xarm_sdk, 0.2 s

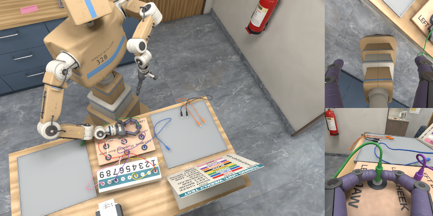R 424 -206 44, 68 71 -18, 73 -68 7, 5, tips 0 -12 129, 0 10 130. L 346 -18 188, 0 0 -100, 0 -100 0, 126, tips 0 75 146, 0 -74 147. Base. Camera 786 -650 1310, -21 43 -88, 87 50 3
right.set_servo_cartesian([423.9, -206.0, 44.5, 159.9, -79.0, 66.9])
right.set_gripper_position(33)
right.move_thumb(0.0, -11.6, 129.4)
right.move_index(0.0, 9.8, 129.8)
left.set_servo_cartesian([346.5, -18.1, 187.7, -180.0, 0.0, 0.0])
left.set_gripper_position(850)
left.move_thumb(0.0, 74.6, 146.0)
left.move_index(0.0, -74.0, 146.6)
base.move(0.0, 0.0, 0.0)

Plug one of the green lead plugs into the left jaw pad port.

right.set_servo_cartesian([423.0, -206.6, 34.0, 160.8, -78.6, 65.9])
right.set_gripper_position(0)
right.move_thumb(0.0, 1.8, 120.4)
right.move_index(0.0, -10.4, 116.5)
left.set_servo_cartesian([346.4, -18.1, 187.8, -180.0, 0.1, 0.0])
base.move(0.2, 0.1, 0.0)
